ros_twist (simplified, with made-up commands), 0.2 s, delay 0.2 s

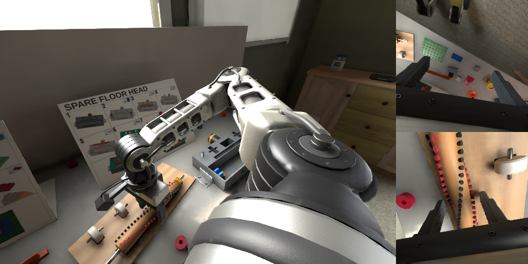R 313 -215 32, 0 0 -100, 100 -1 0, 61. L 237 194 345, 0 0 -100, 0 100 0, 110. Base. Head -59 35. Camera 85 -76 456, 42 -71 -57, -86 -51 0

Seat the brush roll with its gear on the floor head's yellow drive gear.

right_twist: {linear: {x: 0.000, y: 0.000, z: 0.000}, angular: {x: 0.00, y: 0.00, z: 0.00}}
right_gripper: {position: 0.061}
left_twist: {linear: {x: 0.000, y: 0.000, z: 0.000}, angular: {x: 0.00, y: 0.00, z: 0.00}}
left_gripper: {position: 0.110}
cmd_vel: {linear: {x: 0.000, y: 0.000}, angular: {z: 0.00}}
head: {pan: 0.00, tilt: 0.00}
